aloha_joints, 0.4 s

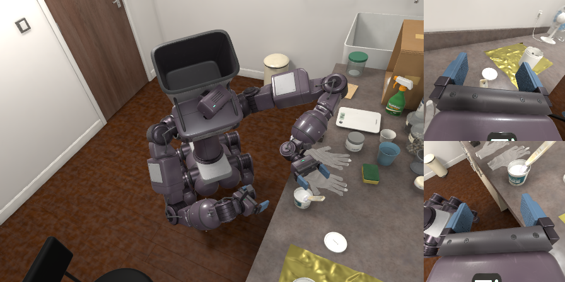R joints 76 20 -16 105 -90 87 -42, 633 73 148, -33 86 -38, 94 35 -1, 94. L joints -36 123 57 136 -9 -80 -62, 692 303 223, 99 15 -2, 15 -99 -1, 94. Torso joints 70. Camera 1272 -186 1205, -69 12 -71, 30 95 -12
[-0.631, 2.142, 1.000, 2.374, -0.154, -1.390, -1.088, 1.00, 1.324, 0.352, -0.281, 1.836, -1.576, 1.512, -0.732, 1.00, 0.070]

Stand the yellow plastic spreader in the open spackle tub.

[-0.622, 2.139, 1.004, 2.376, -0.145, -1.388, -1.096, 1.00, 1.324, 0.352, -0.281, 1.836, -1.576, 1.512, -0.731, 1.00, 0.070]
